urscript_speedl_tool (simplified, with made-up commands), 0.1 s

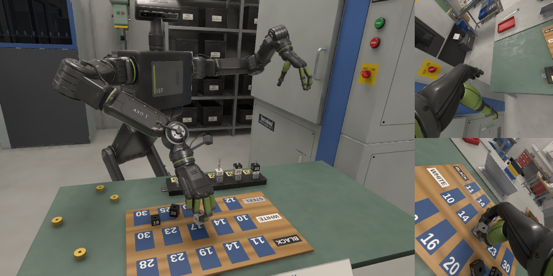R -5 430 582, 1 100 0, 60 -1 -80, 19, tips 15 30 124, 24 65 125, 6 64 125, -10 40 63, -21 39 56. L 353 144 1060, 0 100 0, -71 0 70, 96, tips 15 12 123, 21 -106 124, 4 -106 125, -13 -107 122, -28 -104 102. Base. Camera 480, 1 34 94, 100 -3 0

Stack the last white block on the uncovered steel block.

right: speedl(in_tool([0.039, -0.147, -0.141, 0.00, 0.00, 0.28]), a=5)
right: rq_move(244)
right: set_thumb([0.000, 0.000, 0.000])
right: set_index([0.000, 0.000, 0.000])
right: set_middle([0.000, 0.000, 0.000])
right: set_ring([0.001, -0.002, -0.016])
right: set_little([0.000, 0.000, 0.000])
left: speedl(in_tool([0.000, 0.000, 0.000, 0.00, 0.00, 0.00]), a=5)
left: rq_move(0)
left: set_thumb([0.000, 0.000, 0.000])
left: set_index([0.000, 0.000, 0.000])
left: set_middle([0.000, 0.000, 0.000])
left: set_ring([0.000, 0.000, 0.000])
left: set_little([0.000, 0.000, 0.000])
set_base([0.000, 0.000, 0.00])
